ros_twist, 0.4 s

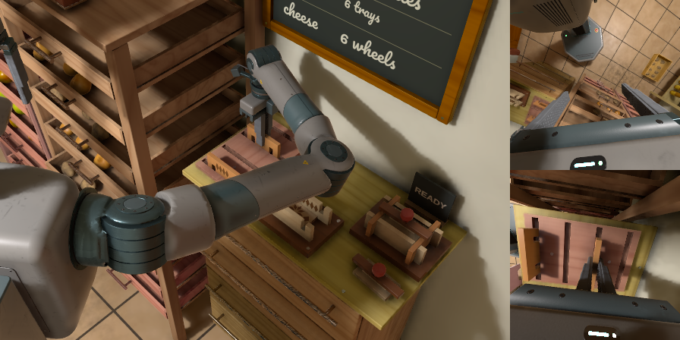R 652 -388 42, 0 0 -100, 79 -61 0, 11. L 342 118 407, 0 0 -100, 0 100 0, 128. Base. Camera -457 -509 1128, 67 9 -74, 13 -99 0

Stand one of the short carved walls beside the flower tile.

right_twist: {linear: {x: -0.100, y: -0.034, z: 0.103}, angular: {x: -0.01, y: 0.00, z: -0.79}}
right_gripper: {position: 0.000}
left_twist: {linear: {x: 0.000, y: 0.000, z: 0.000}, angular: {x: 0.00, y: 0.00, z: 0.00}}
left_gripper: {position: 0.128}
cmd_vel: {linear: {x: 0.000, y: 0.000}, angular: {z: 0.000}}
